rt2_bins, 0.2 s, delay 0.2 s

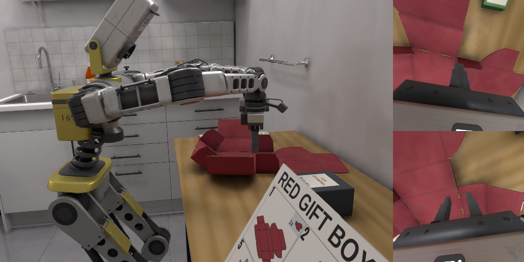R 530 -89 96, 0 0 -100, -11 -99 0, 36. L 560 140 95, 0 -1 -100, 99 -11 0, 0. Base. Camera 384 -1099 428, -4 96 -26, 100 3 -4

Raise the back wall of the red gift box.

0 128 128 128 128 128 128 172 128 125 122 128 128 128 255 128 128 128
